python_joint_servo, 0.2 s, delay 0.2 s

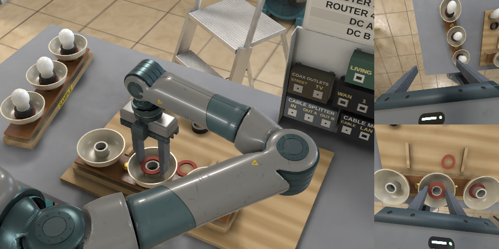R joints 92 46 -83 131 -83 96 -89, 455 -194 974, 0 0 -100, -10 -99 0, 57. L joints -28 135 37 90 129 -90 25, 564 410 1205, 0 0 -100, 0 -100 0, 128. Torso joints 664. Base. Camera -264 -633 1917, 65 31 -70, 43 -90 -1
right.servo_j([1.612, 0.802, -1.441, 2.282, -1.447, 1.672, -1.551])
right.gripper.move(0.057)
left.servo_j([-0.490, 2.359, 0.639, 1.565, 2.246, -1.565, 0.433])
left.gripper.move(0.128)
torso.move(0.664)
base.move(0.000, 0.000, 0.000)

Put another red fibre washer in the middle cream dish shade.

right.servo_j([1.587, 0.804, -1.453, 2.287, -1.478, 1.661, -1.551])
right.gripper.move(0.045)
